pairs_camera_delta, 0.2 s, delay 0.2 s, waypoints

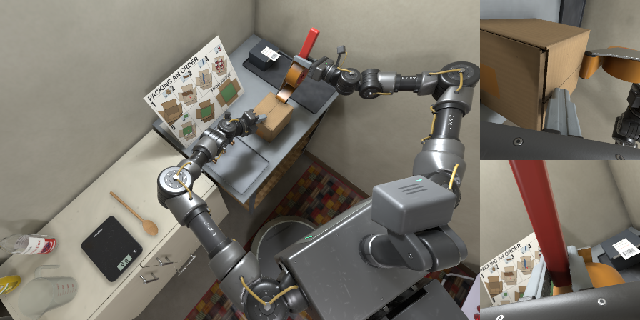R 232 -400 939, -77 -56 32, 63 -54 56, 22. L 100 -182 1027, 74 -36 57, 32 -56 -77, 0. Base. Camera 1036, -2 -36 -93

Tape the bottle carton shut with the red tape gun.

R: position x=-18 y=+15 z=-5 rotation rx=+4.8 ry=+4.5 rz=-1.8 grip=-22 | L: position x=-5 y=-3 z=+0 rotation rx=-1.0 ry=+0.2 rz=+3.3 | base forward=+0 left=+0 turn_left=+0.0
